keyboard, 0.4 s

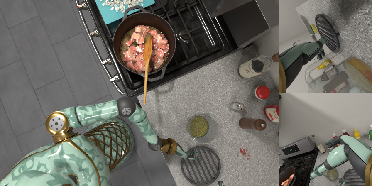R 185 742 -225, -20 34 92, 98 8 18, 81, tips 13 -10 103, 18 89 104, 3 90 105. L 216 1058 -135, 79 45 43, -41 -14 90, 0, tips 54 -80 67, 19 -58 83, 4 -60 87. Camera 1135, -2 100 8, 100 2 0

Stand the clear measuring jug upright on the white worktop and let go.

L> d8 w16 thumb -5 -2 -1 index 0 7 -5 middle 0 7 -6
